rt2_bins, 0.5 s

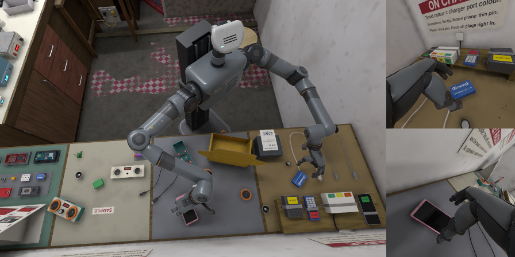R 444 -534 84, 2 -1 -100, -24 -97 1, 93, tips 17 -8 124, 29 101 125, 6 102 125, -13 40 67. L 712 81 89, 12 -42 -90, -99 -13 -7, 71, tips 17 -3 124, 28 -90 125, 6 -91 125, -13 -40 67. Base. Camera 461 -463 1097, -30 21 -93, 64 77 -3

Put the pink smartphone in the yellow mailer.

0 128 128 128 128 128 128 9 128 128 128 128 128 128 128 128 128 128 128 128 133 125 123 129 131 129 66 128 128 128 128 128 128 128 128 128 128 128 128 128 128 128
